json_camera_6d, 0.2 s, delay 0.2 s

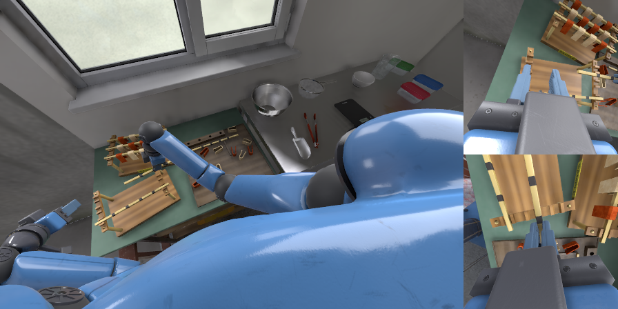R -332 53 689, -29 56 77, -52 -77 37, 8. L -547 180 518, -28 -22 94, 85 -50 14, 34. Base. Camera 827, 0 -51 -86
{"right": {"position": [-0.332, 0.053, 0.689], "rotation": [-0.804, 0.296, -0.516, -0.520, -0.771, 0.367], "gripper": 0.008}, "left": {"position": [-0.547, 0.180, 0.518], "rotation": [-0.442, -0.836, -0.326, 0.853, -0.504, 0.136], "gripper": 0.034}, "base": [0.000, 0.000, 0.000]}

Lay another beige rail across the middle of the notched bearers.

{"right": {"position": [-0.413, 0.114, 0.669], "rotation": [-0.795, 0.299, -0.528, -0.543, -0.739, 0.399], "gripper": 0.000}, "left": {"position": [-0.547, 0.180, 0.517], "rotation": [-0.442, -0.836, -0.326, 0.853, -0.504, 0.136], "gripper": 0.034}, "base": [0.000, 0.000, 0.000]}
